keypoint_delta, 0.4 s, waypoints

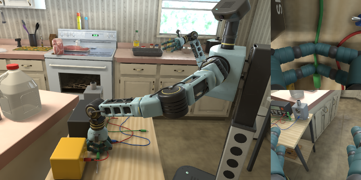R 246 224 1369, -88 36 -32, -33 4 94, 112, tips 19 -66 131, 19 66 131, -19 66 131, -19 -66 131. L -142 576 639, 0 100 0, 100 0 7, 0, tips 19 4 108, 19 -7 108, -19 -8 107, -19 9 107. Base. Camera 567, 1 39 92, 100 -4 0

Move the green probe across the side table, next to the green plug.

R499500499500500501500500501 L500495500501499499501499499t500493495i500510493m500507495r500493495 B500500500
